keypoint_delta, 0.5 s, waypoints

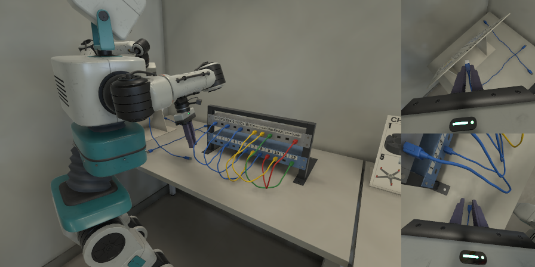R -39 444 995, 24 97 -10, -37 0 -93, 23. L -308 229 1206, -16 87 48, 95 0 31, 13. Base. Camera 530, 0 36 93, 100 0 0

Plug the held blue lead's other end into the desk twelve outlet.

R501500500498500500498500501 L519500515425501464464501453 B500500500
